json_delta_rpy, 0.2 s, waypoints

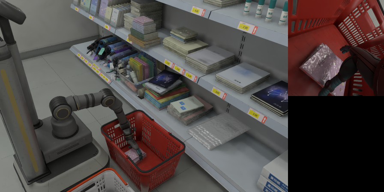R 446 -130 43, -7 0 -100, 1 -100 0, 81, tips 13 -29 91, 18 108 91, 4 109 92. Base. Camera -280 -1173 1378, 51 66 -56, 79 -61 0

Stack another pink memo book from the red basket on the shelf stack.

{"arm": {"position": {"x": 0.2, "y": -5.6, "z": -11.6}, "rotation": {"roll": 0.0, "pitch": -0.1, "yaw": 0.0}, "thumb": {"thumb_x": -0.2, "thumb_y": 0.4, "thumb_z": 0.3}, "index": {"index_x": -0.1, "index_y": -0.2, "index_z": 0.5}, "middle": {"middle_x": 0.1, "middle_y": -0.2, "middle_z": 0.8}}, "base": {"forward": 0.0, "left": -0.2, "turn_left": 0.0}}
